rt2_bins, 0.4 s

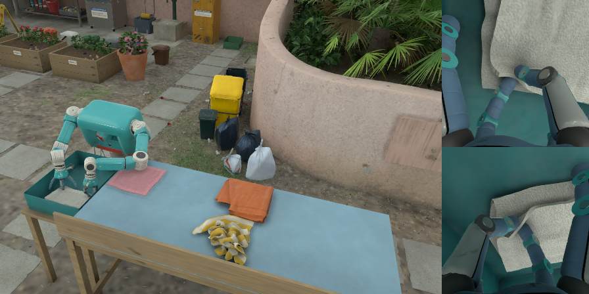R 622 0 691, 14 6 -99, 82 56 15, 2, tips 0 -3 121, 75 0 122, 0 12 125, -76 0 122. L 621 199 692, 16 -6 -99, 89 -42 17, 2, tips 0 8 123, 75 0 122, 0 -8 120, -75 0 122. Base. Camera 1880 1392 2095, -80 -25 -54, -32 95 5

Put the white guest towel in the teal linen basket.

0 128 128 131 128 128 128 255 128 128 128 128 128 128 128 128 128 128 128 128 128 128 131 128 128 128 255 128 128 128 128 128 128 128 130 127 128 128 128 128 128 128
